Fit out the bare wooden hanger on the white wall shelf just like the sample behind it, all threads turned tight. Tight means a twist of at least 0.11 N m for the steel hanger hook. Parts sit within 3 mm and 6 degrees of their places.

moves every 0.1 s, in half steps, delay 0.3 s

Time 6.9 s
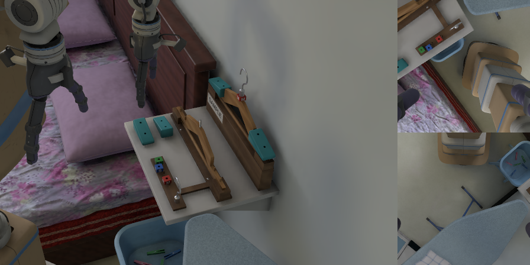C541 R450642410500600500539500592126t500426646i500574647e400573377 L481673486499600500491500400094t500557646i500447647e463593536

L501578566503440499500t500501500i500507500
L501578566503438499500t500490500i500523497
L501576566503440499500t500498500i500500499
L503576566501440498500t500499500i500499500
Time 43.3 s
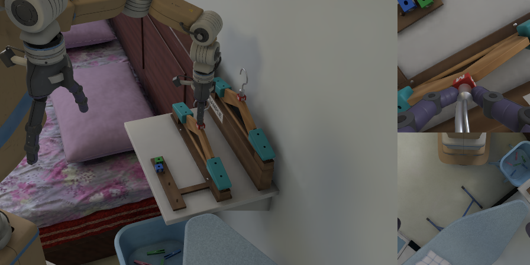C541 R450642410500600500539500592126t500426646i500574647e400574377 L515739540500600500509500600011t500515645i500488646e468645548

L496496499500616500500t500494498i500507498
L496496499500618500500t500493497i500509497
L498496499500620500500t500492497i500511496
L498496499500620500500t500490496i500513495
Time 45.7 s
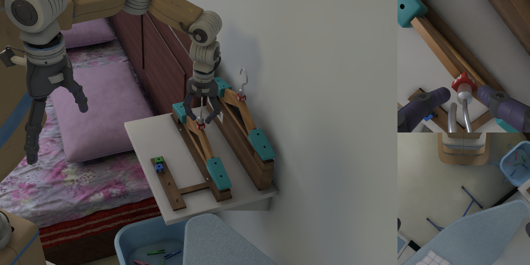C541 R450642410500600500539500592126t500426646i500574647e399574377 L515738540500600500595500470027t500522646i500478646e468643548

L494430498500404500500e496478507
Re503502510 L497436497500390500500e502468501
Re505502510 L497450497500384500500e506466496
L496466499501384503500e507472492
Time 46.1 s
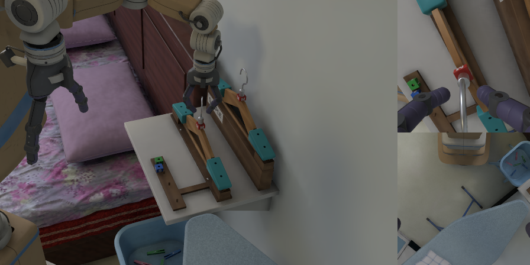C541 R450642410500600500539500592126t500426646i500574647e399574377 L515728540500600500600500505027t500522646i500478646e466639550

L496480499499384502500e506484494
L496490499500386500500e504494493
L494496498500386500500e504498495
L496500499500384500500
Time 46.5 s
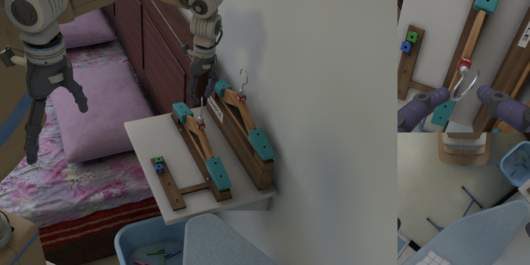C541 R449642410500600500539500592126t500426646i500574647e400574377 L515718540500600500563500578027t500522646i500478646e465633551

L496518499500382500500
L496532499500398500500
L497526497500484500500
L496516499500568500500e505500491
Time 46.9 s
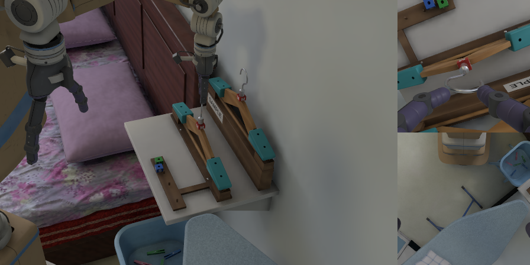C541 R450642410500600500539500592126t500426646i500574647e400574377 L515717540500600500483500598027t500522646i500478646e465632551

L496506499500612500500e508494496
L496498499500620500500
L494496498500620500500
L497496497498622499500t500501500
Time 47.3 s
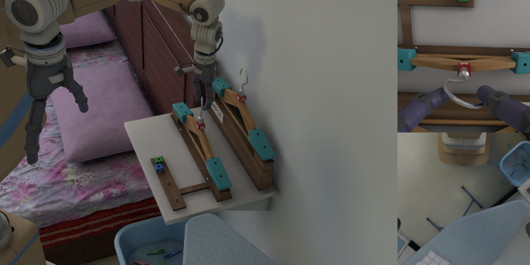C541 R450642410500600500539500592126t500426646i500574647e400574377 L515724540499600500466499594027t500522646i500478646e466634550

L496496499500620500500
L496496499501620498500
L496496499500622500500
L496496499500620500500e505488491
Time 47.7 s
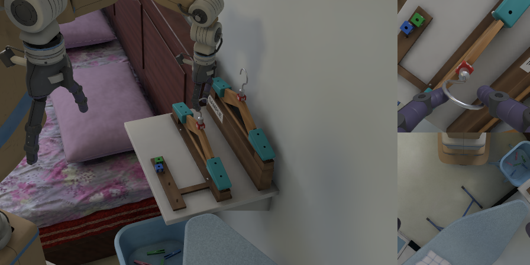C541 R449642410500600500539500592126t500426646i500574647e400574377 L515724540500600500552500585028t500522646i500478646e466633550

L497496497500622500500
L496494499500620500500
L496496499500620500500t500499499
L496496499500604500500
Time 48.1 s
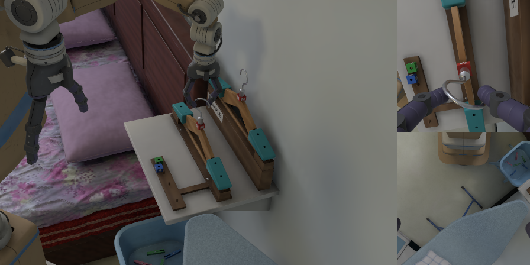C541 R450642410500600500539500592126t500426646i500574647e400574377 L515724540500600500599500513028t500523646i500478646e467632550

L496494499500522500500
L496492499500432500500
L496488501501392498500
L496484499501384498500t500500501
